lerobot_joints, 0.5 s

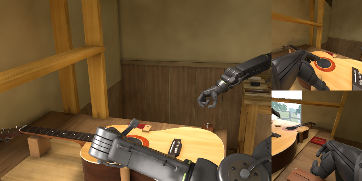R joints 100 88 -117 131 -114 24 -120, 436 -223 1017, 4 56 -83, 99 7 9, 6, tips 15 26 90, 15 53 92, 5 36 63, -8 34 56, -17 33 50. L joints 59 47 -39 61 117 -76 -16, 596 269 1076, -25 -68 -69, -87 48 -16, 81, tips 13 10 103, 18 -89 104, 3 -90 105, -11 -90 102, -24 -88 86. Torso joints 767. Base. Camera 279 904 1479, 38 -87 -32, -92 -39 -4
{"right_j1.pos": 99.6, "right_j2.pos": 87.5, "right_j3.pos": -117.1, "right_j4.pos": 130.9, "right_j5.pos": -114.3, "right_j6.pos": 24.5, "right_j7.pos": -119.9, "right_grip.pos": 7, "right_thumb_x.pos": 14.7, "right_thumb_y.pos": 26.3, "right_thumb_z.pos": 90.1, "right_index_x.pos": 14.7, "right_index_y.pos": 53.3, "right_index_z.pos": 92.0, "right_middle_x.pos": 5.4, "right_middle_y.pos": 36.3, "right_middle_z.pos": 62.6, "right_ring_x.pos": -8.1, "right_ring_y.pos": 33.8, "right_ring_z.pos": 55.8, "right_little_x.pos": -17.5, "right_little_y.pos": 32.7, "right_little_z.pos": 50.4, "left_j1.pos": 58.7, "left_j2.pos": 47.2, "left_j3.pos": -39.0, "left_j4.pos": 60.9, "left_j5.pos": 116.7, "left_j6.pos": -76.3, "left_j7.pos": -16.4, "left_grip.pos": 100, "left_thumb_x.pos": 12.7, "left_thumb_y.pos": 10.3, "left_thumb_z.pos": 103.3, "left_index_x.pos": 17.7, "left_index_y.pos": -89.0, "left_index_z.pos": 104.3, "left_middle_x.pos": 3.3, "left_middle_y.pos": -89.5, "left_middle_z.pos": 105.3, "left_ring_x.pos": -10.6, "left_ring_y.pos": -90.1, "left_ring_z.pos": 102.1, "left_little_x.pos": -23.7, "left_little_y.pos": -87.9, "left_little_z.pos": 85.7, "t1.pos": 767.3, "forward.pos": 0.0, "left.pos": 0.0, "turn_left.pos": 0.0}

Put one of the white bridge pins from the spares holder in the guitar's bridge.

{"right_j1.pos": 92.9, "right_j2.pos": 82.8, "right_j3.pos": -118.8, "right_j4.pos": 131.2, "right_j5.pos": -143.6, "right_j6.pos": 40.2, "right_j7.pos": -108.7, "right_grip.pos": 7, "right_thumb_x.pos": 14.5, "right_thumb_y.pos": 26.8, "right_thumb_z.pos": 89.9, "right_index_x.pos": 14.8, "right_index_y.pos": 53.7, "right_index_z.pos": 91.7, "right_middle_x.pos": 5.4, "right_middle_y.pos": 36.3, "right_middle_z.pos": 62.7, "right_ring_x.pos": -8.1, "right_ring_y.pos": 33.6, "right_ring_z.pos": 56.0, "right_little_x.pos": -17.2, "right_little_y.pos": 32.7, "right_little_z.pos": 50.1, "left_j1.pos": 58.7, "left_j2.pos": 47.2, "left_j3.pos": -39.1, "left_j4.pos": 60.9, "left_j5.pos": 116.6, "left_j6.pos": -76.2, "left_j7.pos": -16.4, "left_grip.pos": 100, "left_thumb_x.pos": 12.6, "left_thumb_y.pos": 10.3, "left_thumb_z.pos": 103.3, "left_index_x.pos": 17.8, "left_index_y.pos": -89.0, "left_index_z.pos": 104.3, "left_middle_x.pos": 3.3, "left_middle_y.pos": -89.5, "left_middle_z.pos": 105.3, "left_ring_x.pos": -10.6, "left_ring_y.pos": -90.1, "left_ring_z.pos": 102.1, "left_little_x.pos": -23.7, "left_little_y.pos": -87.9, "left_little_z.pos": 85.8, "t1.pos": 767.3, "forward.pos": 0.2, "left.pos": 0.0, "turn_left.pos": 0.0}
